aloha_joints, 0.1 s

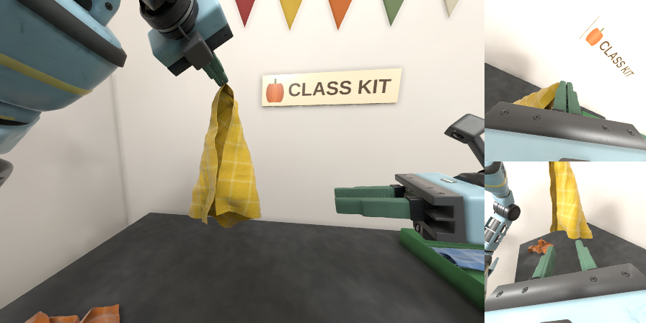R joints 130 59 -62 117 -61 37 -12, 517 -103 281, 34 93 -18, 94 -34 0, 40. L joints 159 22 -56 83 -122 90 71, 604 111 494, 93 -20 -31, -4 -89 45, 1. Torso joints 217. Base. Head 9 9. Camera 263 14 374, 98 15 -15, 15 -99 0
[2.777, 0.388, -0.969, 1.442, -2.124, 1.572, 1.235, 0.01, 2.277, 1.024, -1.078, 2.035, -1.063, 0.646, -0.214, 0.37, 0.217, 0.000, 0.000, 0.000, 0.151, 0.150]

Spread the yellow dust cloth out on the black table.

[2.772, 0.370, -0.976, 1.452, -2.192, 1.597, 1.403, 0.00, 2.277, 1.024, -1.078, 2.036, -1.063, 0.646, -0.213, 0.37, 0.217, 0.000, 0.000, 0.000, 0.151, 0.151]
